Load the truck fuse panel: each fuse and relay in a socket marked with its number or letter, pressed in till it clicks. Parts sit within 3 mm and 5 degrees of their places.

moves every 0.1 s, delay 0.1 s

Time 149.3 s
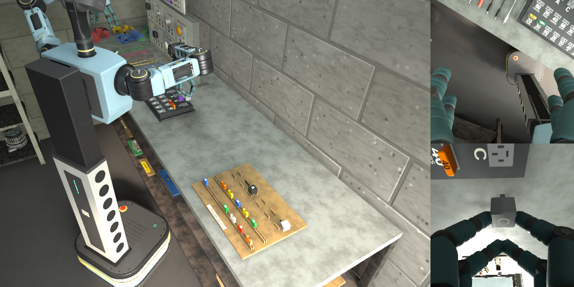C540 R471719610524589461587498550019t519484630i519519630m481505627r481496627e488655564 L370647653500600500586500450112t519566631i519434631m481434631r481566631e304617623

R491507514
R495505507
hold
hold
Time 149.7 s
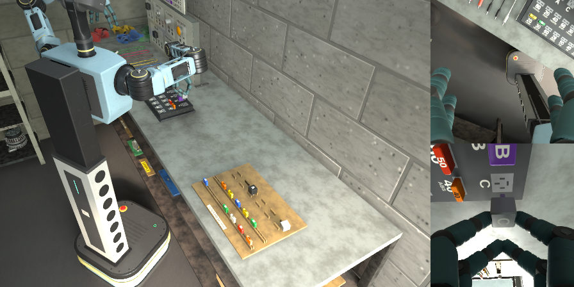C540 R467721615525589462587497550019t519484630i519519630m481505627r481496627e485656568 L370647653500600500586500450112t519566631i519434631m481434631r481566631e304617623

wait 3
R501500498
R502500497
hold
hold
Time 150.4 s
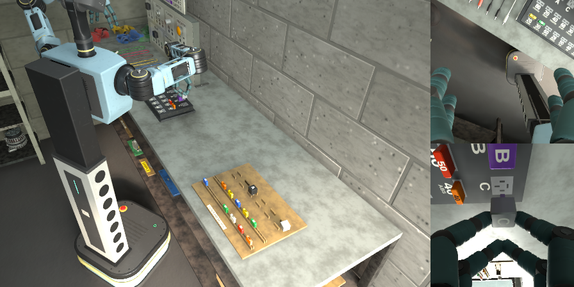C540 R468722615524589462587497550019t519484630i519519630m481505627r481496627e486656567 L370647653500600500586500450112t519566631i519434631m481434631r481566631e304617623

hold
hold
R500507499
R500513499500499500500
R500517498t500529484i500454465
